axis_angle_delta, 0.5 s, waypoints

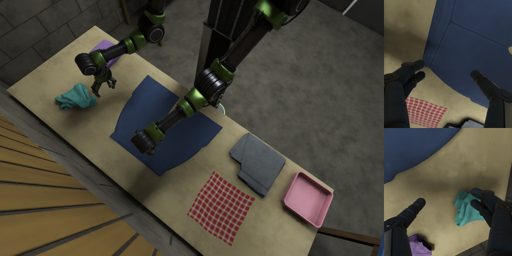R 515 -374 151, 26 -7 -96, 95 -13 27, 82, tips 0 -50 146, 12 49 147, -12 49 147. L 591 65 170, 7 3 -100, -96 -28 -8, 83, tips 0 51 146, 12 -50 147, -12 -50 147. Base. Camera 728 304 1113, -33 -15 -93, -59 80 8

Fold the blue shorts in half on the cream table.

right position: -5.3 7.7 -0.2; rotation: 0.24 -0.18 -0.95 22.7; gripper: 4.9; thumb: 0.0 1.6 -0.1; index: 0.0 -1.5 -0.1; middle: 0.0 -1.5 -0.1
left position: 1.8 1.5 0.3; rotation: 0.03 -0.19 0.98 11.6; gripper: 5.3; thumb: 0.0 -1.4 -0.1; index: 0.0 1.3 -0.1; middle: 0.0 1.3 -0.1
base: 0.0 0.0 0.0
